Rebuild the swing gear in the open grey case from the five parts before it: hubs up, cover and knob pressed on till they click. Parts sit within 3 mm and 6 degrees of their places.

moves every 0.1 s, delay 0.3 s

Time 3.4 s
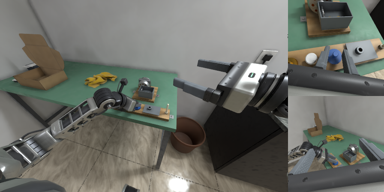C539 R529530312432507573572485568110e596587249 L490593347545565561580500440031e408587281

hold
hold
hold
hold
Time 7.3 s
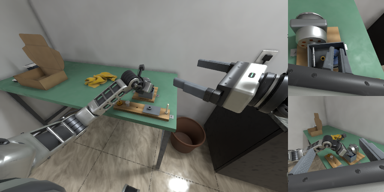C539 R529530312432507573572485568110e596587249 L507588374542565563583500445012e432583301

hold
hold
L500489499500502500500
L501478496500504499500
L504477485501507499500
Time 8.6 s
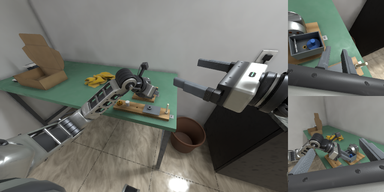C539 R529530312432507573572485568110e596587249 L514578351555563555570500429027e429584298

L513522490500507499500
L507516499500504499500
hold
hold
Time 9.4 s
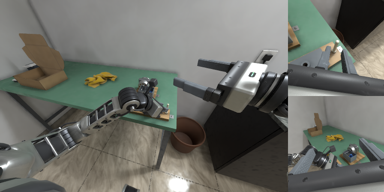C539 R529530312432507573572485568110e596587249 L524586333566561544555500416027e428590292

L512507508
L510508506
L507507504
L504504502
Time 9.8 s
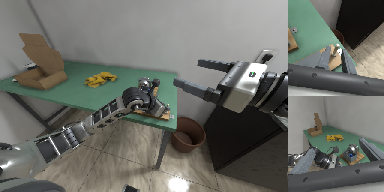C539 R529530312432507573572485568110e596587249 L527588335566561544555500416027e431590293

hold
hold
L499500500500500500473
hold
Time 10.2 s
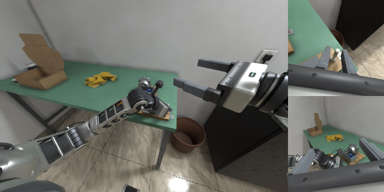C539 R529530312432507573572485568110e596587249 L531590337566561544555500416027e433591293

hold
hold
hold
hold
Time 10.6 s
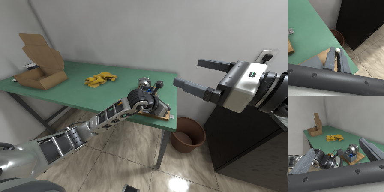C539 R529530312432507573572485568110e596587249 L530591337566561544555500416008e433591293

L500497500
L500494500
L501489500
L500484501500499500500
L496475505500497500500
L492469512500494500500
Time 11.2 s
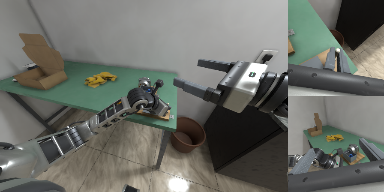C539 R529530312432507573572485568110e596587249 L530589337566561544555500416007e433590294

L483473524499491500500
L474481535499490500500
L470487541500490500500
L469488542501490500500
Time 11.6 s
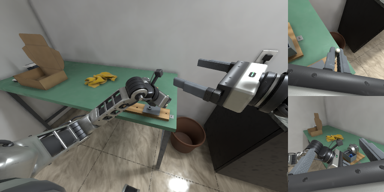C539 R529530312432507573572485568110e596587249 L528578341563561548560500420007e436587298

L469491542501490500500
L469493542500491500500
L470497541500491500500
L473501537500491500500e496496501
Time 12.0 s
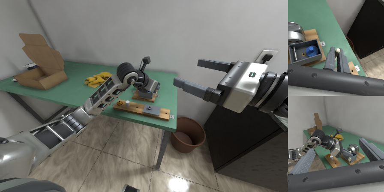C539 R529530312432507573572485568110e596587249 L514572358556561557572500430007e431581302

L481511525500494500500
L490521513
L496524505501499501500
L499521501
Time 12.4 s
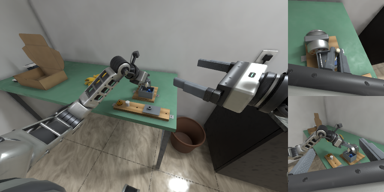C539 R529530312432507573572485568110e596587249 L502572375548561563580499440007e428578303

L500512499
hold
hold
hold
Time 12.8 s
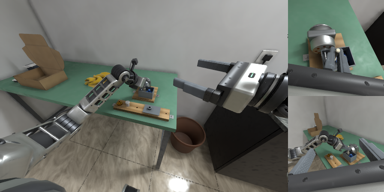C539 R529530312432507573572485568110e596587249 L500581377547561564581500441007e426581300

L501501500
L501503500
L501505500
L500506500
L500505500
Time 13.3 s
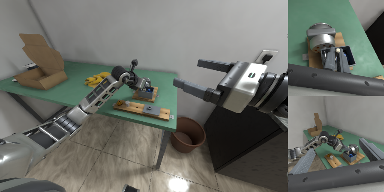C539 R529530312432507573572485568110e596587249 L500581376547561564581501441007e426582300

L500505500
L500505500
L500505500
L500504500
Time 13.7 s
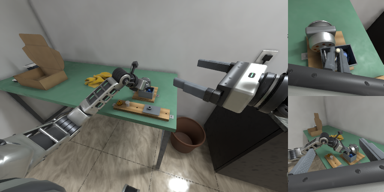C539 R529530312432507573572485568110e596587249 L500584376547561564581500441007e426582299

hold
hold
L500501500499500500510
hold
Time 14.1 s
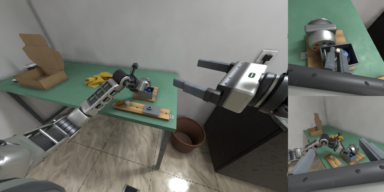C539 R529530312432507573572485568110e596587249 L500585376547561564581501441007e426583298

hold
hold
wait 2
L494492493500499500500
L487485485
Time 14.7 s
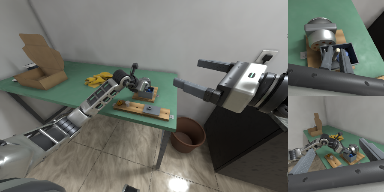C539 R529530312432507573572485568110e596587249 L500586376547561564581500441017e426583298

L477486480500498500500
L468491477499498500517
L461497474499498500500
L456501472499497501500
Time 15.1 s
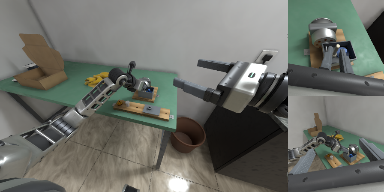C539 R529530312432507573572485568110e596587249 L496582372546561564581500442017e423583297

L454503472499497501500
L454504473499497500500e456488462
L455507473499497500500e459486457
L460510475499497501500e469491456
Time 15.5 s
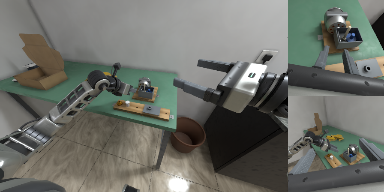C539 R529530312432507573572485568110e596587249 L479580360543562566584500445034e407581288

L473517484499498501500e485500465
L487523494499498501500
L495517500
hold
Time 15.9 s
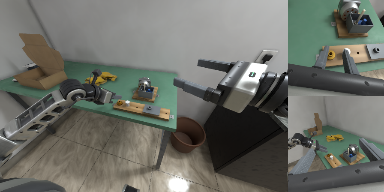C539 R529530312432507573572485568110e596587249 L462583349540563567586500449034e391576269

hold
hold
L503504504
L506509509
L506511511
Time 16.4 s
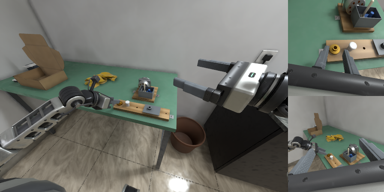C539 R529530312432507573572485568110e596587249 L460589348539564567587500450034e390578263

L506511510
L505510509
L504508507
L503504503
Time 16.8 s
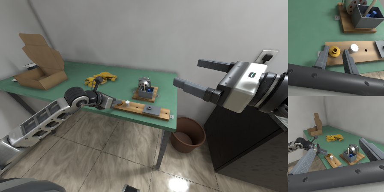C539 R529530312432507573572485568110e596587249 L462592351539564567587500450034e392580266

hold
hold
L500500500500501500466
hold
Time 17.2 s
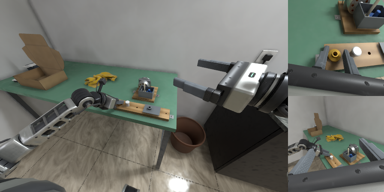C539 R529530312432507573572485568110e596587249 L463595354539564567587500450034e395582267

L499500500500500500500
hold
hold
hold
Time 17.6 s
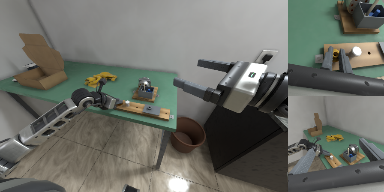C539 R529530312432507573572485568110e596587249 L463595354539564566586500449015e395582267

L501489500
L503477502
L511467507
L521464512
L530467517
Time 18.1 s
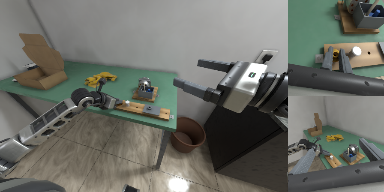C539 R529530312432507573572485568110e596587249 L463594354539564566586500449015e395581268

L536473521
L539477522
L538478521
L535481519
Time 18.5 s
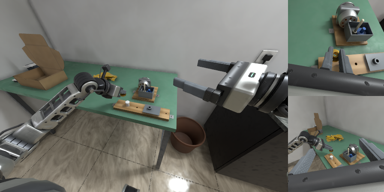C539 R529530312432507573572485568110e596587249 L472580359539564566586500449015e402580283

L532486518
L529494516
L525500514
L518505510
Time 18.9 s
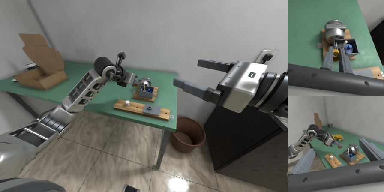C539 R529530312432507573572485568110e596587249 L488571369539564566586500449015e419578299

L511508506
L505507503
hold
hold
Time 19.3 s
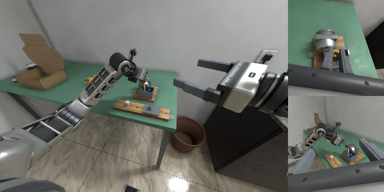C539 R529530312432507573572485568110e596587249 L498570375539564566586500450015e429577305

hold
L500501500
L500503499
L500505499
L500505500
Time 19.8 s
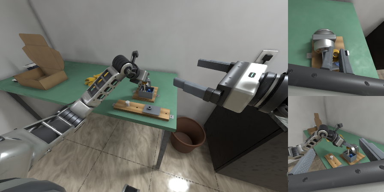C539 R529530312432507573572485568110e596587249 L500572376539564567586500449015e430577304

L500505500
L499506500
L499505500
L500502500
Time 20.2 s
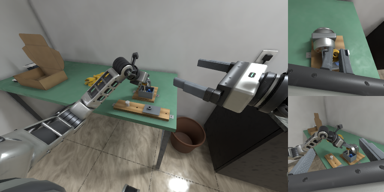C539 R529530312432507573572485568110e596587249 L500574376539564567586500449015e429578304

hold
hold
L500509500
L500518500
L500524500
